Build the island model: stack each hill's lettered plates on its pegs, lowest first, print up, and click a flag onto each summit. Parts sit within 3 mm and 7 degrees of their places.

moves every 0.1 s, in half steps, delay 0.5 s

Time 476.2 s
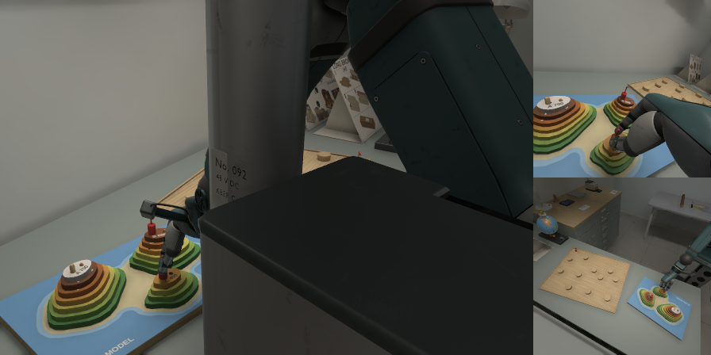C524 R461611417460592496486498599000t516535624i516555625m506543572e519494348

R500506500m500500497
R500512500t500509497i501492497m500500497
R501520498m500500497
R501526498m500501498
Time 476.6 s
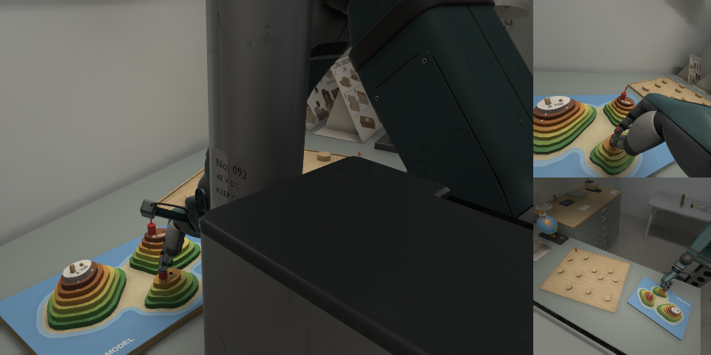C524 R461611417460592496486498599000t516538624i517553625m506543569e519494348

R501528498
R501528498498500499500
hold
hold
R500524498t499507498m500501499
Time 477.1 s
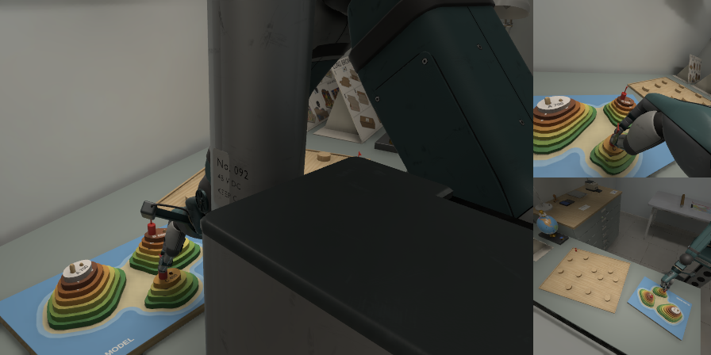C524 R461611417460592497486497599000t516539624i517552624m507544565e519494348

R500512498t500504499i501496499
R500500498t500499500i500501500m500499500
R500486498t500497500i500502500m500499501
R500474500t500495500i499504500
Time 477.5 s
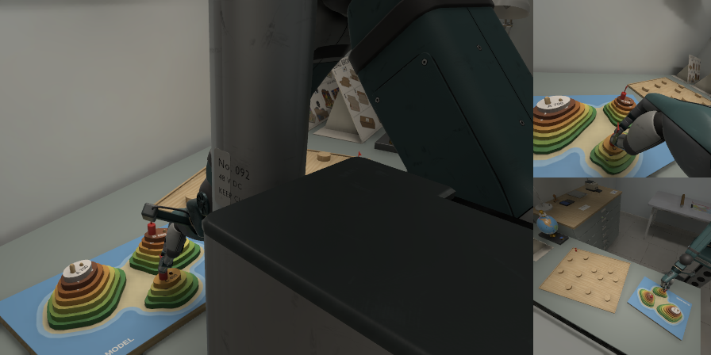C524 R461612417459591498486497599000t517539623i517552624m507545564e519494348

R502464501t500488501i499512500m500500502
R505462503t499486501i499517499m500500504
R516468507500504500500i500518499
R530478516500508500500t499493500i500508500m500497505
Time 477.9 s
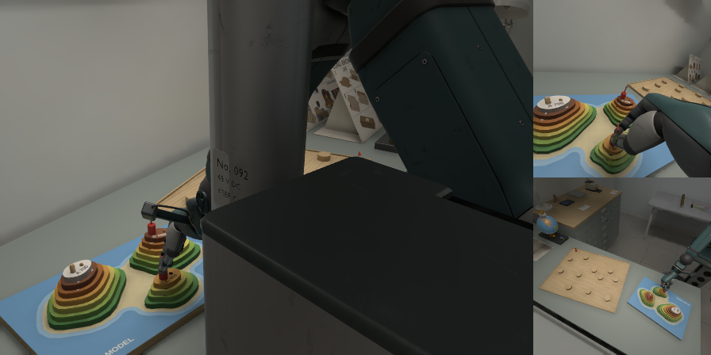C524 R461611416460592497486498599000t516539624i517553625m507545563e519494348

R556486528500512500500i500500501m500500506
R581492539500518500500m500500506
R606494551500524500500
R622494558500526500500
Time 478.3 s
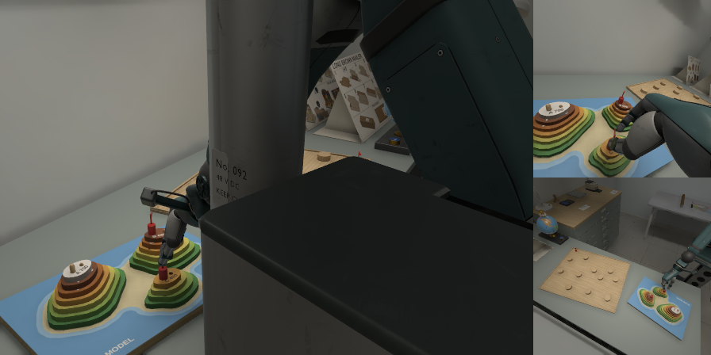C524 R462605416460592497486498599012t516528624i515565625m507544565e522491345

R628494559500528498500
R631496554500528498500
R636496547500528500500
R640494539500528500500
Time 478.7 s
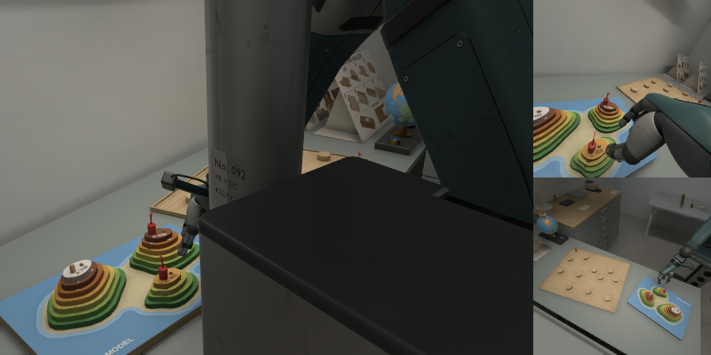C524 R469602421460592499493498600021t515522624i515573625m507543571e527489344

R645494530500528498500
R645494522500528498500
R646496518500530498500
R645496514500530500500
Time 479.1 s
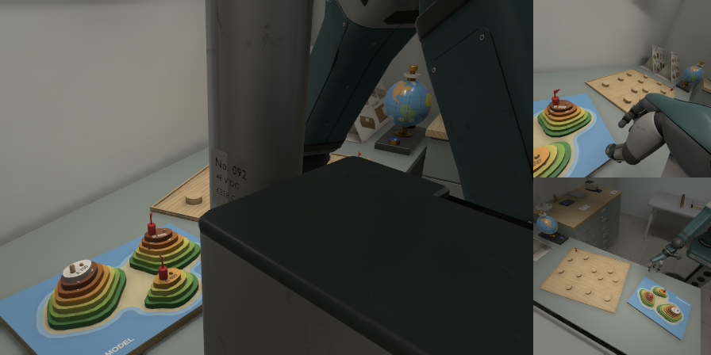C524 R496601433461592507514498599022t515522624i515572626m507544574e535488347

R647494505500530498500
R647494495500528498500
R646494485500528498500
R645494479500528498500
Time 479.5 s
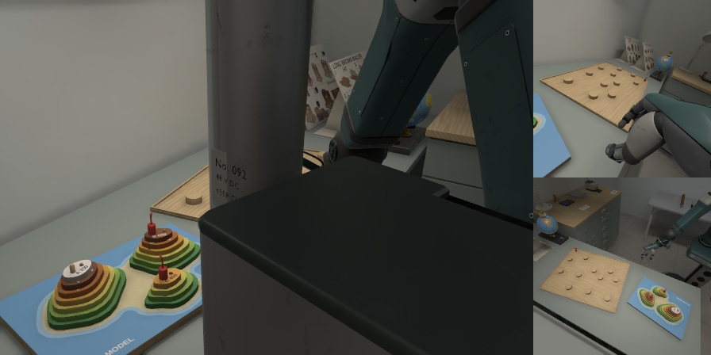C524 R524600441463592514533498594022t515522624i515572626m507544574e545487348

R640494476500528498500
R632496476500526498500
R610498479500522500500
R582498483500516500500
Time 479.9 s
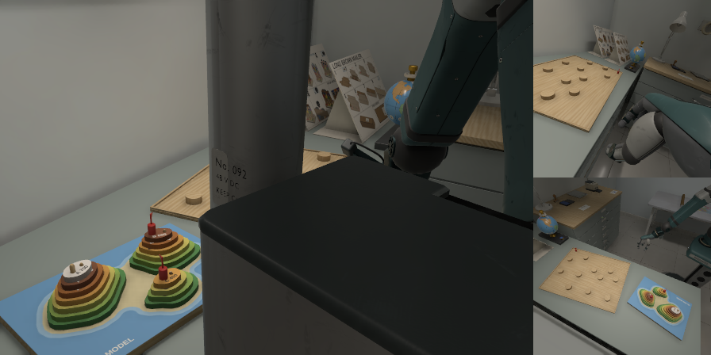C524 R552599442467592521551499586022t515522624i515572626m507544574e554486347

R549498489500510498500
hold
hold
R502500500500500500500
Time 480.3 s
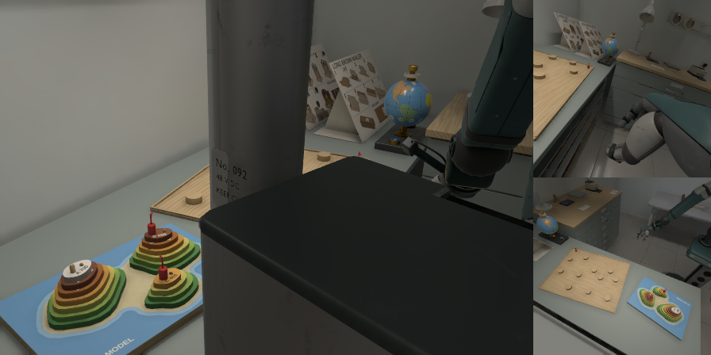C524 R579597439472592527567499574022t515522624i515572626m507544574e562485344

hold
B505500504
B514500511
B525500521
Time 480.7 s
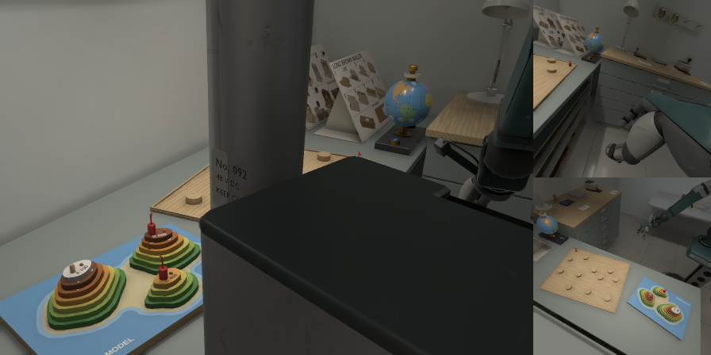C524 R590597437474592529572499569022t515522624i515572626m507544574e565485343

R501502504 B535501530
B545502538
B553502543
R500502502 B560502547
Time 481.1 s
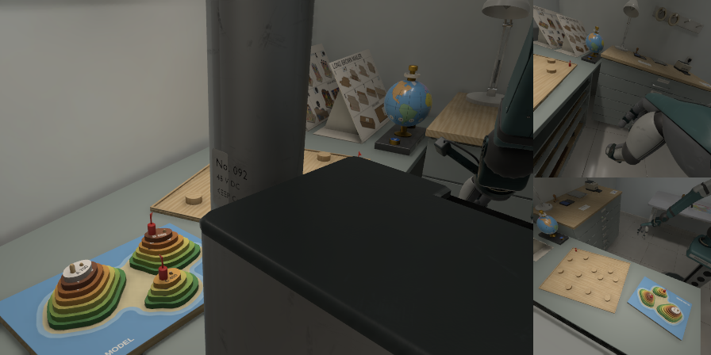C524 R590597438474592529572498569022t515522624i515572626m507544574e566485344

B565503552
R498500500 B569504558
B571504559
B573504558
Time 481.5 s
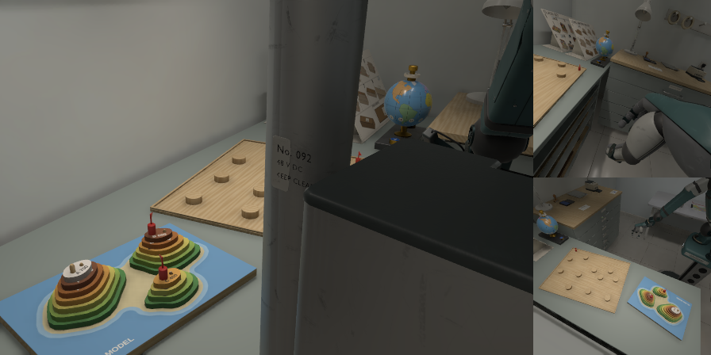C524 R587597453471592527566498576022t515522624i515572626m507544574e571485355

B573504558
B570504556
B566504553
B560503548
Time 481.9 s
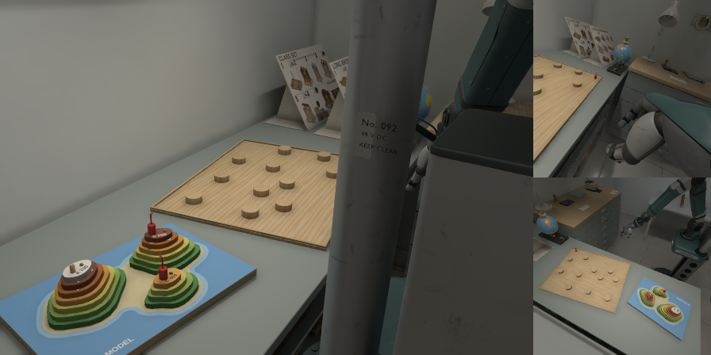C524 R580597478468592522553499585022t515522624i515572626m507544574e579485378

B554503542
B545502536
B536502529
B526501520
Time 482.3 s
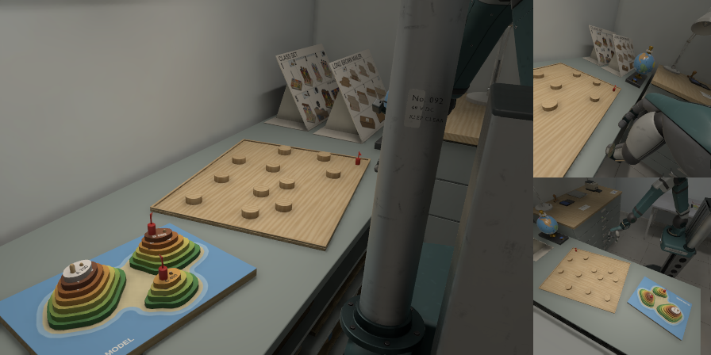C524 R568597504464592516539499592022t515522624i515572626m507544574e583485405

R501498498 B516501511
B506501506
R501498498 B501501516
B499501534
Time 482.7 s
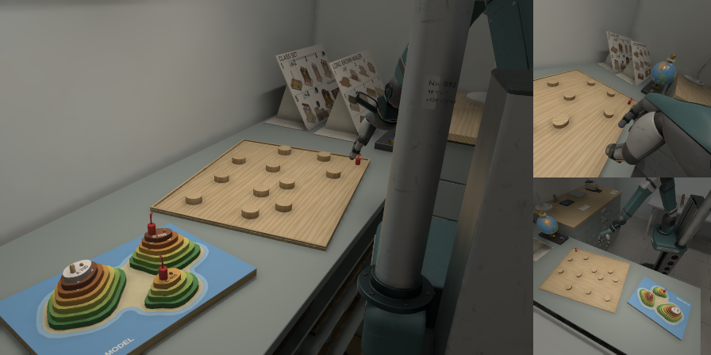C524 R558597520463592512528499596022t515522624i515572626m507544574e583485427

R498500500 B500501549
B500501550
B500501538
R502500500 B500501519
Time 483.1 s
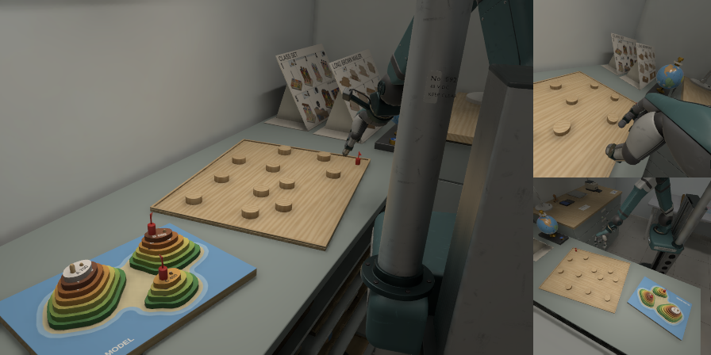C524 R554597526462592511524499597022t515522624i515572626m507544574e583485434

R502500500
hold
hold
hold
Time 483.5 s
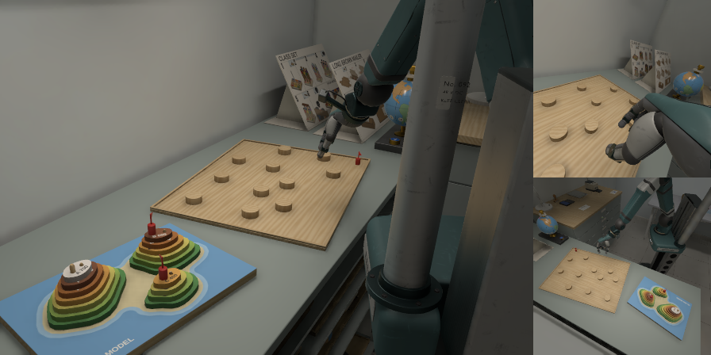C524 R536597521461592506512499599022t515522624i515572626m507544574e577485433

hold
R521502522500506500500 B500500500
R545504545500512500500
R570506570500518500500
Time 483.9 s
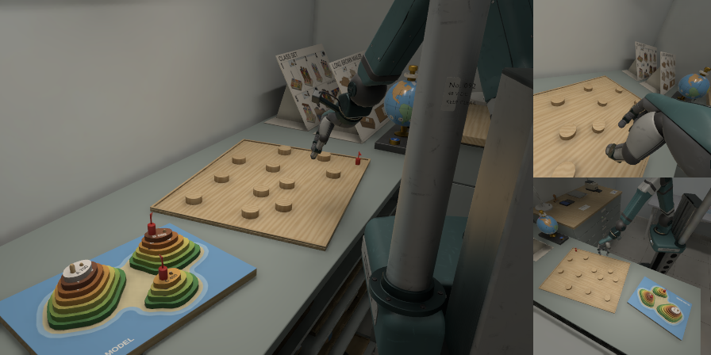C524 R533597520461592505510499599022t515522624i515572626m507544574e575485433

R583506585500520500500
R593506591500522500500
R598506594502520500500
R600508596502520500500
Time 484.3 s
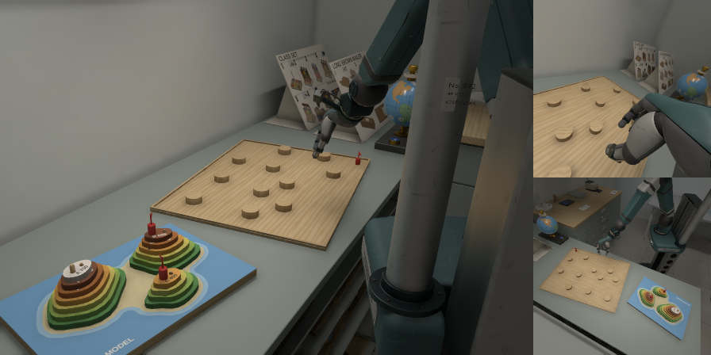C524 R536597522461592506513499599022t515522624i515572626m507544574e575486433

R601508598502520500500
R601508598500518500500
R600506596502518500500
R597506592502516500500
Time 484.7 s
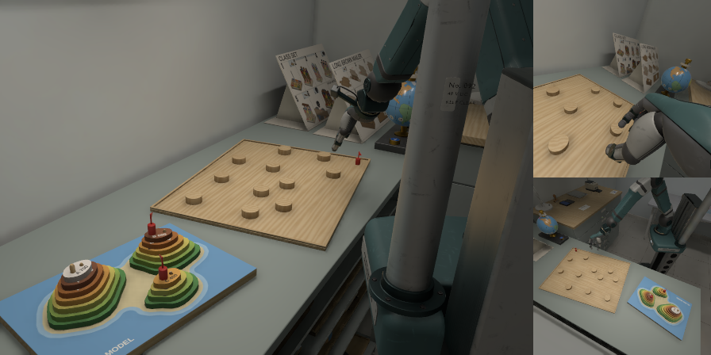C524 R552599540462592511527499596022t515522624i515572626m507544574e579490441

R592506587502514500500
R576506571502512500500
R557504552502508500500
R531502528
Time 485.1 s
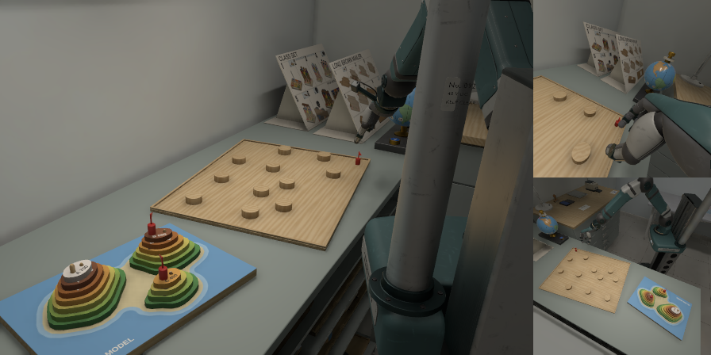C524 R571600560464592516539499592022t515522624i515572626m507544574e585498452

R514500509
hold
hold
R500500500500500500500
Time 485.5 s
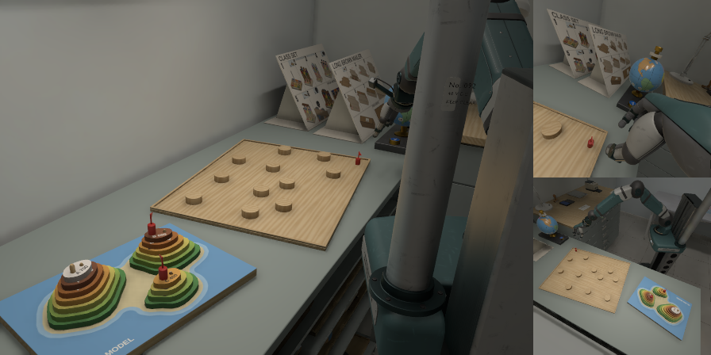C524 R587602576466592519547499588022t515522624i515572626m507544574e592509462

hold
hold
hold
hold
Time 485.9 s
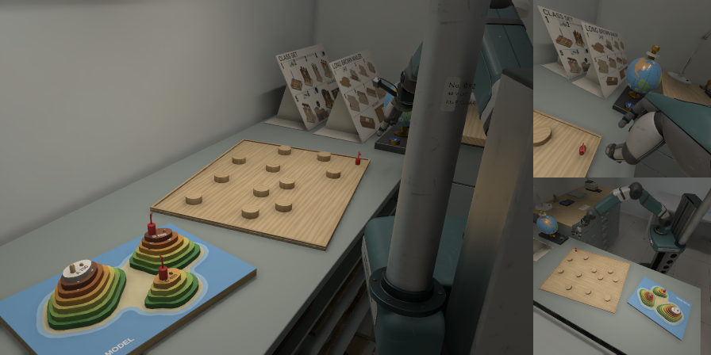C524 R589602578467592520548498588022t515522624i515572626m507544574e593512464

R481516508500494498500
R461534517497488495500
R442552526496482493500
R439556529496480491500
R449558520496484493500
R470554513499490496500
R485552506
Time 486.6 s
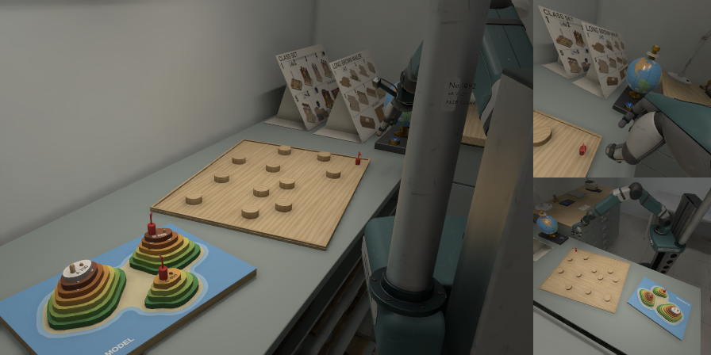C524 R588602579467592520547498588022t515522624i515572626m507544574e593513464

R494550501
R498548500
R500544500
R502528500
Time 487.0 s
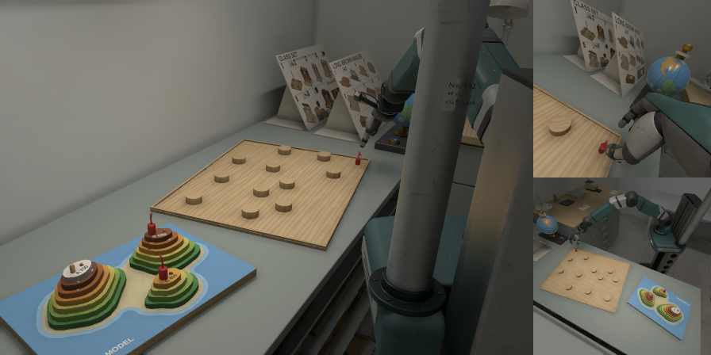C524 R577614583470595513536499593022t515522624i515572626m507544574e588524470

hold
hold
hold
R500500500t500505500i500494500
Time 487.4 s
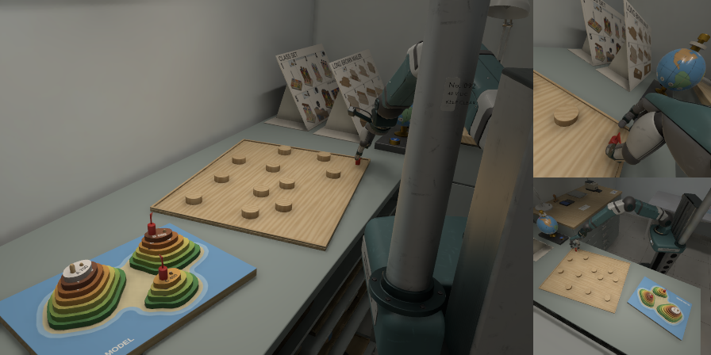C524 R575624584471595512534498594022t515522624i515572626m507544574e587531473

hold
Ri500494500
Rt500504500i500494500
Rt500504500i500494500
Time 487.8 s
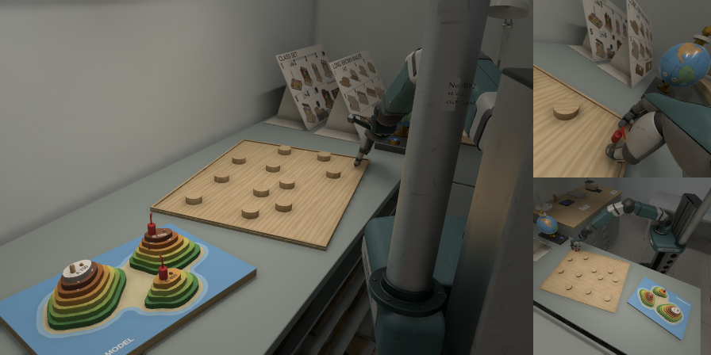C524 R575628584471595513534498594022t515522624i515572626m507544574e587534474

Ri501493500
Rt500504500i501493500
Rt500504500
Rt500504500
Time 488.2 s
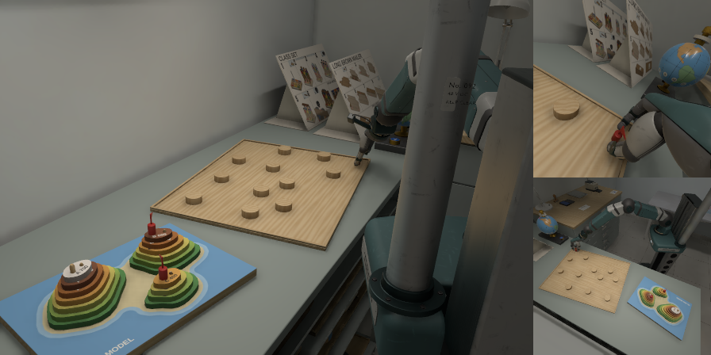C524 R575628584471595513534498594014t515526624i515567626m507544574e587534474

Rt500501500i500496499
Rt500505498i501492497m500500498
Rt500507498i501490497m500500497
Rm500500497
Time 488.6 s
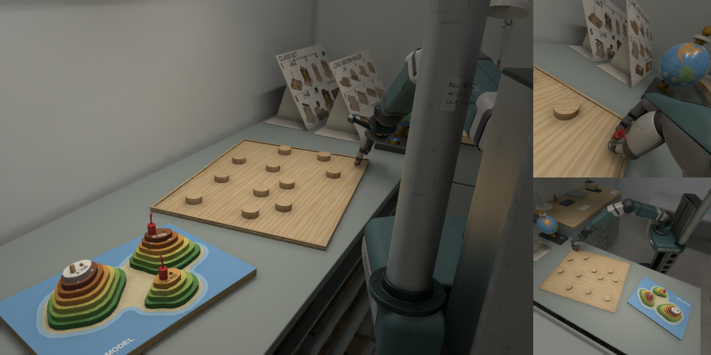C524 R575628584471595513534498594006t516530624i516558626m507544574e587534474

Rt500509498m500500497
Rm500500497
Rm500500497
Rt501508498m500500497
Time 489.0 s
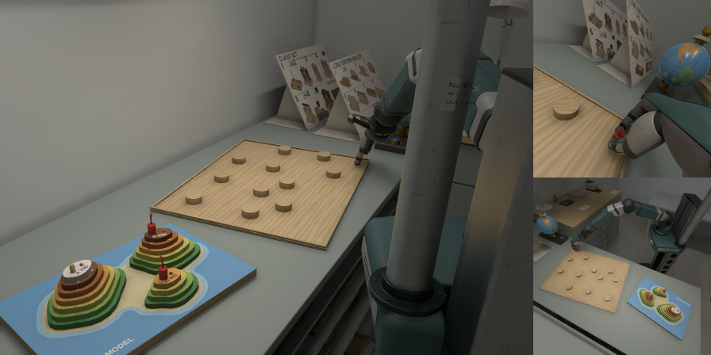C524 R575628584471595513534498594004t516531624i516556626m507544573e587534474

R500496500
R498472499m500500497
R491450496500498500500
R467446489500494500500m500500497
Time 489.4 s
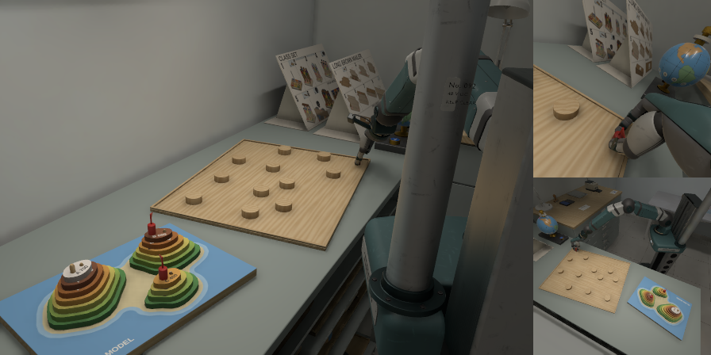C524 R575628584471595513534498594004t515531624i516556626m507544569e587534474

R438458479500490500500
R404472469500486500500
R384482461500482500500m500501498
R373488456498480500500
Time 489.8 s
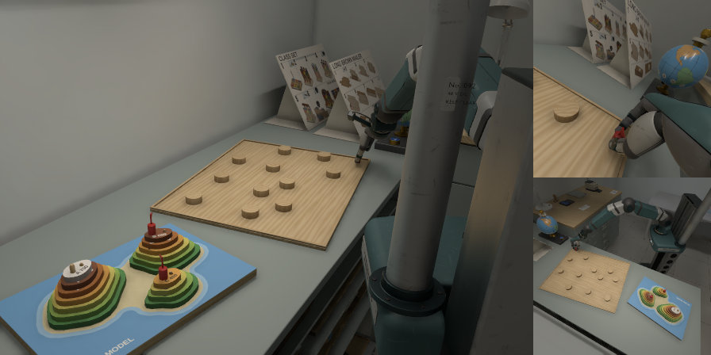C524 R575624584471595513534498594004t515531624i516556626m507544566e587532473

R368492454498480500500
R368490454500478500500
R368490454500478500500
R370490452500478500500
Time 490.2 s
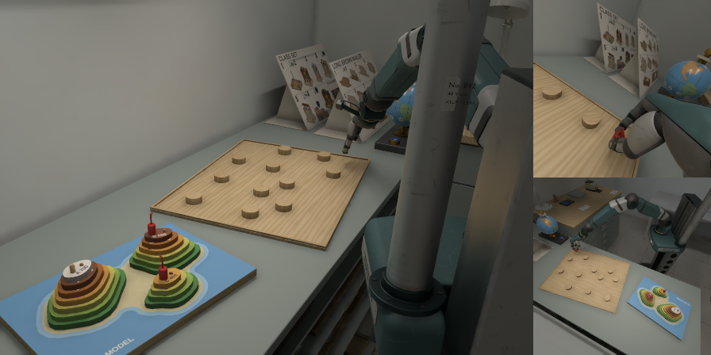C524 R561616579470595511527498596004t515531624i516556626m507544564e583524470

R371490448500480500500
R375488439500480500500
R379488429500480500500
R385488420500480500500
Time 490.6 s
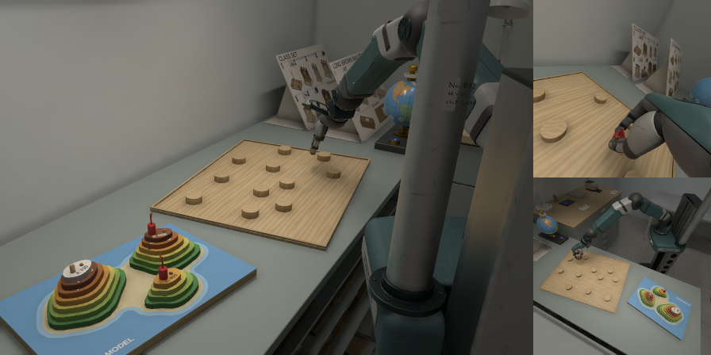C524 R535614570469595506512498599004t515531624i516556626m507545562e572520466

R388488415500480500500
R391490412498478500500
R391490412500478500500
R391490412500478500500
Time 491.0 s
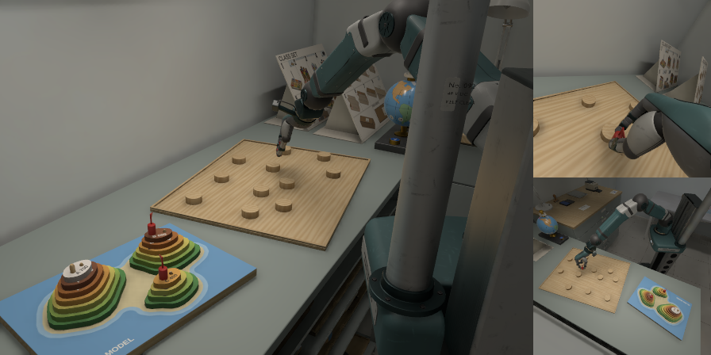C524 R510612558469595501497498600004t515531624i516556626m507545562e562517461

R393488412500478500500
R398488407498478500500
R403488399498480500500
R411490391498478500500
